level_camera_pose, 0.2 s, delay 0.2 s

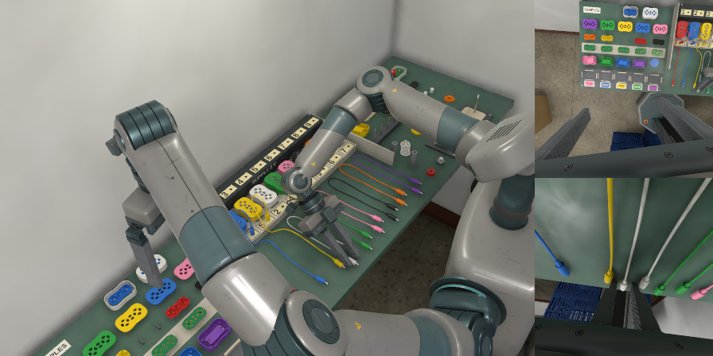R 144 1247 937, 54 71 -46, 65 0 76, 24. L -197 742 589, 0 100 0, 48 0 88, 128. Base. Camera 1264, -5 70 71, 100 7 0
R536812484554571454565500576024 L451686397500600500548500588128 B500500500

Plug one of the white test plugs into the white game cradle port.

R536812484554571454565500576000
